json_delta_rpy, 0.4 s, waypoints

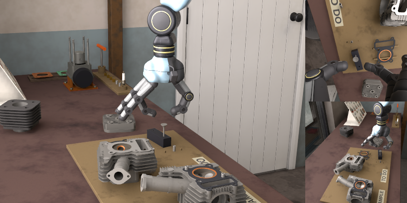R 644 -95 107, -1 0 -100, 97 26 -1, 42, tips 0 -34 158, 30 124 157, 0 31 160, -30 125 157. Camera 621 1205 540, 4 -96 -29, -100 -4 1

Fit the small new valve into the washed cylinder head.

{"arm": {"position": {"x": 0.4, "y": 0.2, "z": -5.2}, "rotation": {"roll": -0.3, "pitch": 0.0, "yaw": 0.0}, "thumb": {"thumb_x": 0.0, "thumb_y": 2.6, "thumb_z": 0.0}, "index": {"index_x": 0.0, "index_y": -0.5, "index_z": 0.7}, "middle": {"middle_x": 0.0, "middle_y": -1.4, "middle_z": 0.0}, "ring": {"ring_x": 0.0, "ring_y": 0.9, "ring_z": -0.3}}}
